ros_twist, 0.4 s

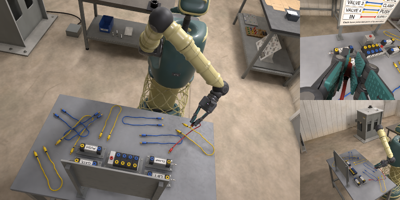R 660 73 329, 65 -50 -56, -61 -79 0, 13. Base. Camera 1301 -244 1299, -61 5 -79, -6 99 11

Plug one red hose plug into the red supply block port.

twist: {linear: {x: -0.019, y: 0.010, z: 0.248}, angular: {x: 0.00, y: 0.00, z: 0.00}}
gripper: {position: 0.007}
cmd_vel: {linear: {x: 0.000, y: 0.000}, angular: {z: 0.000}}
